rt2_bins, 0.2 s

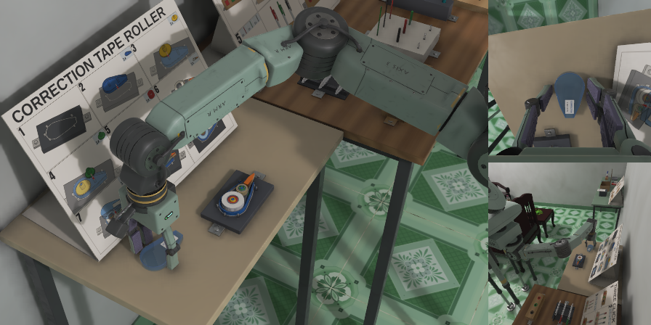R 640 417 801, 0 0 -100, 100 0 0, 60. Camera 61 898 1755, 44 -55 -71, -78 -62 -1

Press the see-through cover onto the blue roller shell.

0 128 128 128 128 128 128 169
